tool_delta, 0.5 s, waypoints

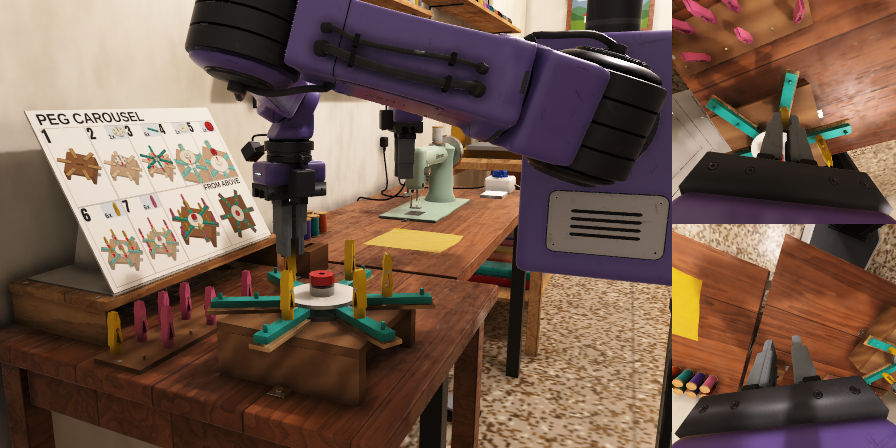R 127 130 1091, 0 100 0, 7 0 -100, 24. L -68 205 819, -1 100 0, 83 1 55, 11. Base. Camera 346, 0 21 98, 100 1 0

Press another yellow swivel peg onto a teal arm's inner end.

R499499500500500500500 L500500495500500500489 B500500500
